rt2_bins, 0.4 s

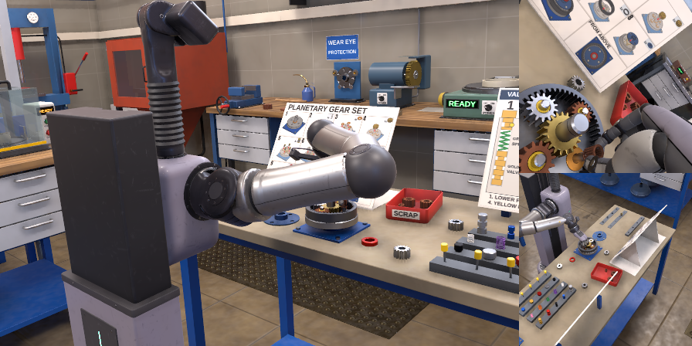R 416 -187 885, -1 0 -100, 100 0 -1, 4, tips 12 27 104, 13 50 105, 6 36 56, -8 34 51. Base. Camera -599 -863 1268, 71 66 -24, 67 -74 -6

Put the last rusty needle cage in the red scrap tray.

0 143 119 155 128 128 128 255 129 129 128 128 128 128 128 128 127 128 128 126 128 128 128
